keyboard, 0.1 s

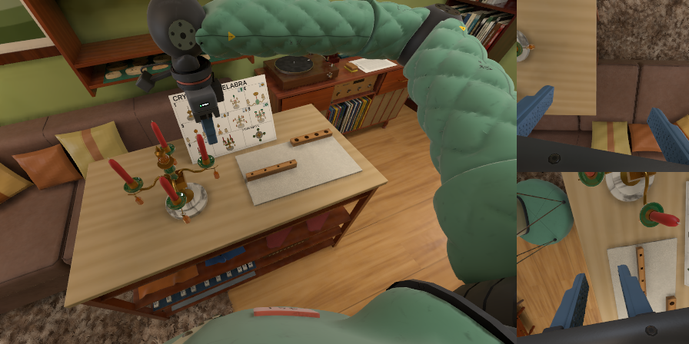R -122 310 372, 0 100 1, -39 -1 92, 36. L -719 153 289, 0 100 0, -99 0 -16, 110. Base. Head -9 50. Camera 710, -3 78 63, 100 3 0

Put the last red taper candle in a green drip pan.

R> d17 r4
